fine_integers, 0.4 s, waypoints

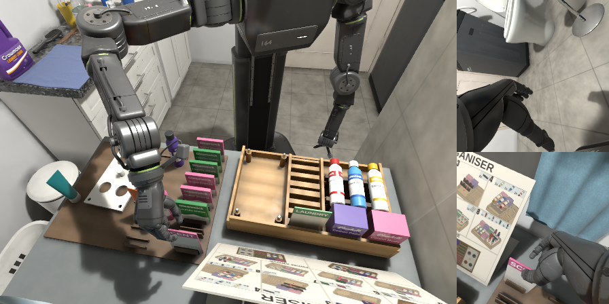R 597 -415 934, 14 31 -94, 91 -41 0, 13, tips 13 21 104, 13 57 105, 6 37 63, -8 34 56, -18 33 50. L 83 318 392, -47 -15 -87, 25 -97 3, 81, tips 13 10 103, 18 -89 104, 3 -90 105, -11 -90 102, -24 -88 86. Base. Camera 822 -338 1428, -62 12 -78, 24 97 -4
59710,-41460,93375,-24481,-15933,-4321,1318,1274,2136,10420,1297,5740,10513,563,3689,6259,-797,3407,5558,-1772,3328,4958,8325,31834,39173,29311,3554,-7626,8060,1264,1037,10329,1774,-8904,10425,332,-8954,10525,-1054,-9009,10211,-2366,-8788,8574,0,0,0

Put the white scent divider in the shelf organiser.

59640,-41381,90956,-24483,-15936,-4327,1354,1279,2120,10422,1293,5737,10510,559,3663,6183,-799,3394,5507,-1734,3331,4887,8324,31842,39163,29310,3550,-7607,8060,1263,1032,10331,1775,-8903,10426,331,-8953,10525,-1055,-9009,10211,-2367,-8788,8574,-14,5,2
